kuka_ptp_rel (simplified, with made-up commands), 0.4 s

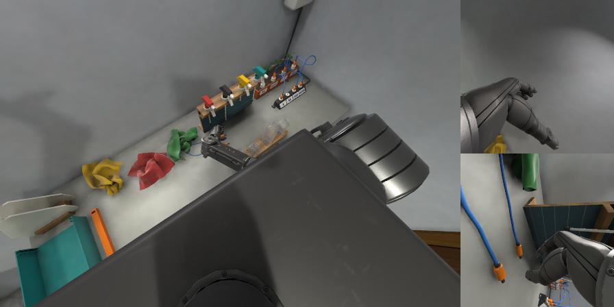R joints 8 5 -25 70 -49 -66 33, 484 -243 57, -7 -68 -73, 99 -11 0, 15, tips 13 20 105, 13 58 105, 5 37 62, -8 34 56, -18 33 50. L joints 47 94 -6 143 61 -68 138, 435 283 710, 77 -56 -31, -60 -80 -3, 81, tips 13 10 103, 18 -89 104, 3 -89 105, -11 -90 102, -24 -88 86. Torso joints 915. Base. Head -34 66. Camera 103 -31 782, 34 -23 -91, -56 -83 0

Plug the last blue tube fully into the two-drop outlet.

R: PTP_REL {A1 0.23, A2 -0.05, A3 0.03, A4 -0.52, A5 -0.06, A6 0.23, A7 0.17}
R: GRIP(14.9)
L: PTP_REL {A1 0.07, A2 0.11, A3 -0.22, A4 -0.08, A5 -0.04, A6 0.20, A7 0.01}
